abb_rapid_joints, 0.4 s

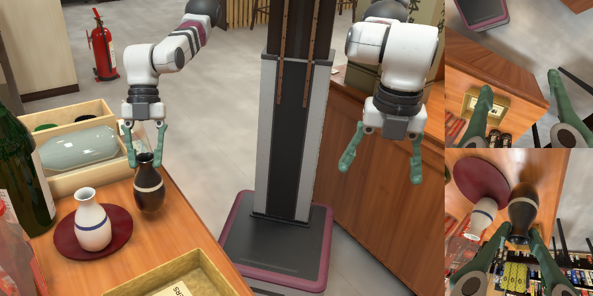R joints 2 1 87 11 -60 -20, 446 -239 807, 48 16 -86, -31 95 0, 31. L joints 27 -2 79 0 -105 9, 467 212 896, 0 0 -100, 0 100 0, 100. Torso joints 879. Camera 1074 118 1307, -80 -24 -55, -29 96 0
T_ROB_R: MoveAbsJ [2.5,1.3,86.6,11.4,-60.2,-20.3], vmax, fine, tool0;
T_ROB_R: g_MoveTo 30.9;
T_ROB_L: MoveAbsJ [27.0,-1.7,79.3,0.2,-105.0,8.5], vmax, fine, tool0;
T_ROB_L: g_MoveTo 100.0;
Set_torso [879.0];

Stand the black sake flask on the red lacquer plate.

T_ROB_R: MoveAbsJ [5.6,4.8,80.7,5.8,-55.7,-2.2], vmax, fine, tool0;
T_ROB_R: g_MoveTo 0.0;
